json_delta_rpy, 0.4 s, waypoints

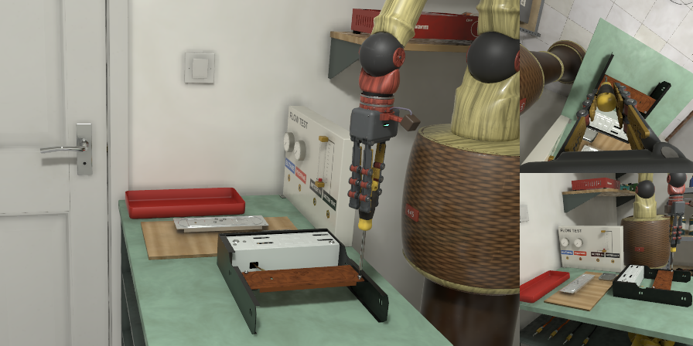R 430 222 231, 0 0 -100, 87 49 0, 31. Camera 976 1344 620, -27 -92 -27, -96 26 5

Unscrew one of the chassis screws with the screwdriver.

{"arm": {"position": {"x": -0.6, "y": 0.5, "z": -3.6}, "rotation": {"roll": 0.0, "pitch": 0.0, "yaw": 55.2}, "grip": 0.16}}
